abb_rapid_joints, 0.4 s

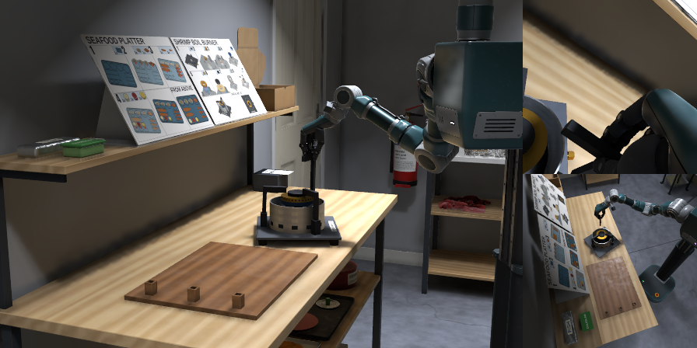R joints -21 42 61 100 47 -79 -3, 307 -644 1057, 4 -2 -100, 83 -55 5, 7, tips 16 35 124, 20 57 126, 5 57 125, -12 51 122, -28 53 109. Torso joints 833. Base. Camera 590 1384 1390, -6 -98 -19, -100 6 0
MoveAbsJ [-21.0,42.0,61.0,100.0,47.0,-79.3,-2.8], vmax, fine, tool0;
g_MoveTo 6.6;
Set_thumb [15.5,35.5,124.5];
Set_index [20.0,57.2,126.0];
Set_middle [4.5,57.1,125.2];
Set_ring [-12.4,50.6,121.6];
Set_little [-27.9,53.0,109.4];
Set_torso [833.3];
Set_base [0.0,0.0,0.0];

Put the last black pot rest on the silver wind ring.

MoveAbsJ [-20.8,40.2,59.6,99.2,45.7,-76.9,-3.5], vmax, fine, tool0;
g_MoveTo 0.0;
Set_thumb [18.0,54.5,117.5];
Set_index [19.7,42.9,120.3];
Set_middle [3.8,51.2,123.3];
Set_little [-27.9,52.9,109.4];
